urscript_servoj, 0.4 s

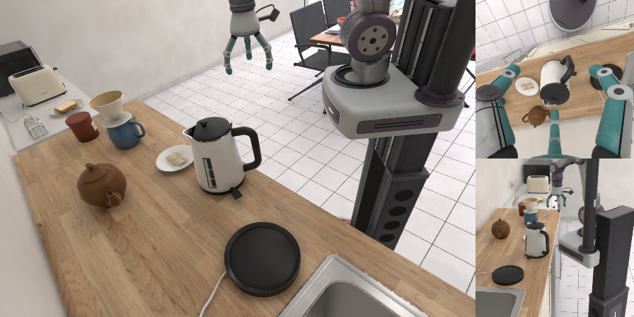R joints 2 9 114 57 -92, 346 -10 341, 0 0 -100, 0 100 0, 102, tips 0 -58 123, 50 29 123, -50 29 123. Torso joints 835. Camera 315 677 597, 12 -76 -64, -99 -4 -14
servoj([0.0377, 0.1516, 1.9924, 0.9957, -1.6042])
rq_move(37)
set_thumb([0.000, -0.058, 0.123])
set_index([0.050, 0.029, 0.123])
set_middle([-0.050, 0.029, 0.123])
set_torso([0.835])

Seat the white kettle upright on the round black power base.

servoj([0.0595, 0.1618, 1.9794, 0.9921, -1.6312])
rq_move(36)
